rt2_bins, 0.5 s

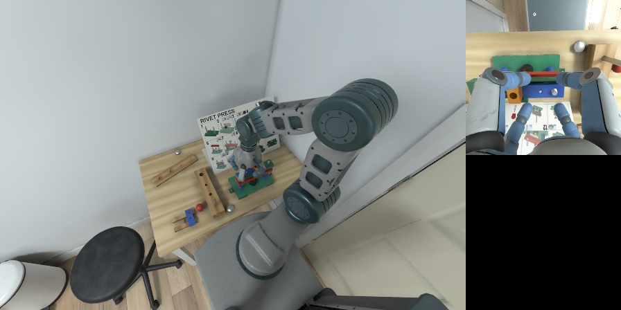R 344 -113 163, 1 0 -100, 74 68 1, 64, tips 0 -41 157, 41 0 157, 0 41 157, -41 0 158. Base. Head -28 52. Camera 7 128 794, 54 -29 -79, -47 -88 0

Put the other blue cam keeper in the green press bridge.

0 126 177 145 128 130 175 154 128 128 128 128 128 128 128 128 128 128 128 128 128 128 128 128 128
